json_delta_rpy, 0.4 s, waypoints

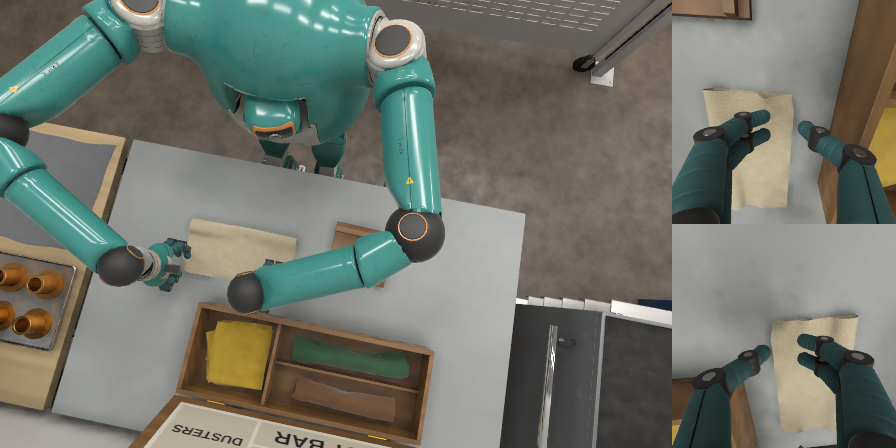R 481 -165 916, -7 0 -100, -100 0 7, 29, tips 0 -24 145, 12 23 146, -12 23 146. L 485 62 914, -7 0 -100, 100 -1 -7, 30, tips 0 24 145, 12 -23 146, -12 -22 146. Base. Camera 462 205 1804, -16 -3 -99, -20 98 0

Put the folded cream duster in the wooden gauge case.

{"right": {"position": {"x": 0.0, "y": 0.0, "z": 12.0}, "rotation": {"roll": 0.0, "pitch": -0.1, "yaw": 0.0}, "thumb": {"thumb_x": 0.0, "thumb_y": -0.2, "thumb_z": -0.1}, "index": {"index_x": 0.0, "index_y": 0.4, "index_z": 0.0}, "middle": {"middle_x": 0.0, "middle_y": -0.4, "middle_z": -0.1}}, "left": {"position": {"x": 0.0, "y": 0.0, "z": 12.0}, "rotation": {"roll": -0.3, "pitch": -0.9, "yaw": 0.0}, "thumb": {"thumb_x": 0.0, "thumb_y": -0.2, "thumb_z": -0.1}, "index": {"index_x": 0.0, "index_y": 0.1, "index_z": 0.1}, "middle": {"middle_x": 0.0, "middle_y": -1.5, "middle_z": -0.3}}, "base": {"forward": -0.4, "left": -0.5, "turn_left": 0.0}}
